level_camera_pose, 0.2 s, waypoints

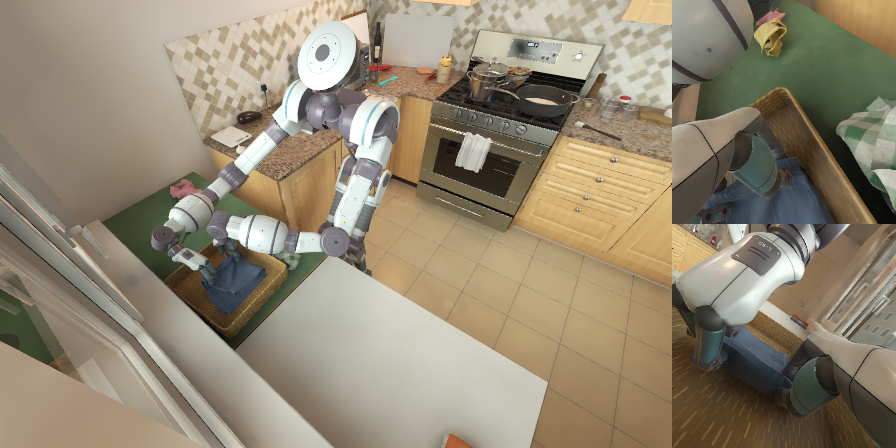R -569 1056 736, 29 94 -18, 79 -34 -51, 2, tips 23 49 151, 29 72 154, 6 72 154. L -494 1054 850, 27 95 -17, 80 -32 -51, 3, tips 18 -39 153, 27 -62 155, 6 -64 155. Base. Camera 1859, -3 71 70, 100 4 0
R358764434529594482579466449002t500500500i500500500m500500500 L376764462527595483580468449003t500500500i500500500m500500500 B500500500

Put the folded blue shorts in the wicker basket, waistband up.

R357765434529594482579466449056t499464503i501532501m500532501 L376764462527595483580468449055t503529500i502460502m500463501
